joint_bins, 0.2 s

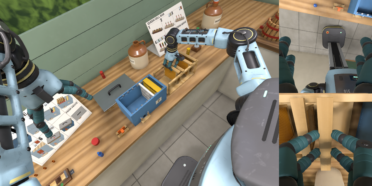R joints 110 62 -121 76 102 -80 -70, 520 -443 1010, 0 0 -100, 17 99 0, 16, tips 19 -16 130, 19 16 131, -19 16 131, -19 -16 131. L joints 145 15 -120 50 -42 115 -58, 478 160 1379, 0 0 -100, 0 -100 0, 112, tips 19 66 131, 19 -66 131, -19 -66 131, -19 66 131. Torso joints 750. Base. Camera 178 133 1673, 46 -36 -81, -75 -64 -15

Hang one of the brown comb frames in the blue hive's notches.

147 126 128 124 132 108 126 4 128 128 128 128 128 128 128 128 128 128 128 128 128 128 128 128 128 128 128 255 128 128 128 128 128 128 128 128 128 128 128 128 128 128 128 128
